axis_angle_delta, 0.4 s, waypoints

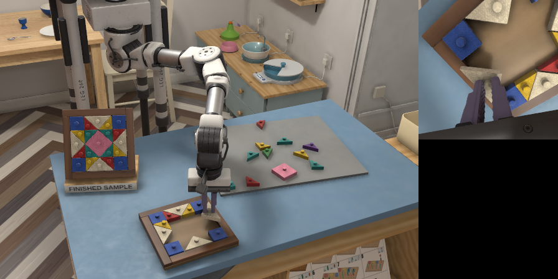R 870 54 65, 0 1 -100, -39 -92 -1, 11. Base. Camera 1786 -343 936, -77 33 -54, 39 92 1

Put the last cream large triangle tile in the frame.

position: 0.0 -0.1 -0.5; gripper: 0.0
base: 0.0 0.0 0.0
